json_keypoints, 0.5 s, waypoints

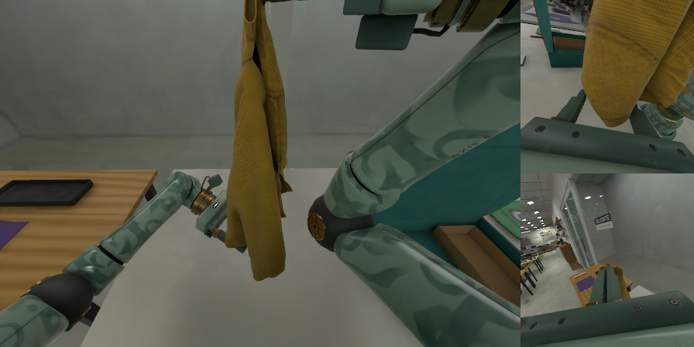R 391 -16 609, 52 85 -4, 85 -52 -1, 3. L 438 27 165, -42 -84 -34, -89 45 0, 71. Base. Head 0 39. Camera 150 0 591, 78 0 -63, 0 -100 0
{"right": {"points": [328.0, -117.7, 614.3, 381.3, -9.8, 609.3, 400.5, -21.6, 609.2]}, "left": {"points": [488.0, 127.7, 206.5, 396.9, 47.2, 165.5, 478.2, 6.6, 165.2]}, "base": [0.0, 0.0, 0.000], "head": [0.000, 0.680]}

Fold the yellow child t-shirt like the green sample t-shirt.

{"right": {"points": [328.1, -117.9, 614.2, 382.1, -10.4, 609.4, 399.7, -21.2, 609.3]}, "left": {"points": [488.4, 127.5, 206.9, 406.2, 42.6, 165.9, 469.8, 10.9, 165.6]}, "base": [0.0, -0.1, 0.000]}
